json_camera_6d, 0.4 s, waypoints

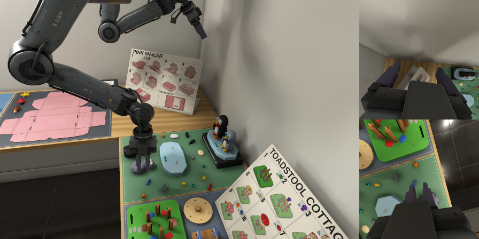R -134 180 862, -4 95 30, -99 0 -12, 21. L 108 -436 1172, 52 64 57, 15 59 -79, 94. Base. Camera 1514, 5 -81 -59
{"right": {"position": [-0.134, 0.180, 0.862], "rotation": [0.112, 0.306, -0.945, -0.993, 0.000, -0.118], "gripper": 0.021}, "left": {"position": [0.108, -0.436, 1.172], "rotation": [0.843, -0.497, -0.207, 0.152, 0.589, -0.794], "gripper": 0.094}, "base": [0.000, 0.000, 0.000]}

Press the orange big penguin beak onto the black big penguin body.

{"right": {"position": [-0.126, 0.234, 0.813], "rotation": [0.047, 0.167, -0.985, -0.998, -0.021, -0.052], "gripper": 0.021}, "left": {"position": [0.108, -0.436, 1.172], "rotation": [0.843, -0.497, -0.207, 0.152, 0.589, -0.794], "gripper": 0.094}, "base": [0.000, 0.000, 0.000]}
